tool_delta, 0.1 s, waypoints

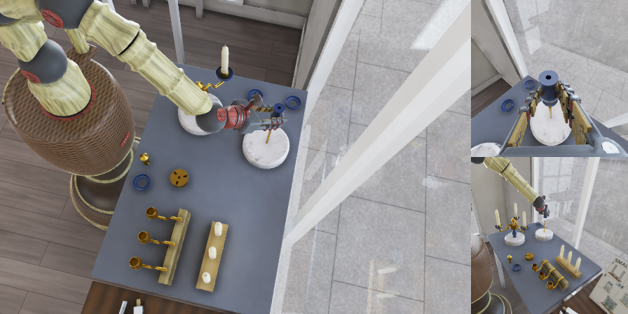R 175 1006 575, 72 59 37, 46 0 -89, 40. Camera 1247, 4 92 39, 100 -5 0

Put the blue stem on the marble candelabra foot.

R473500509500500499491
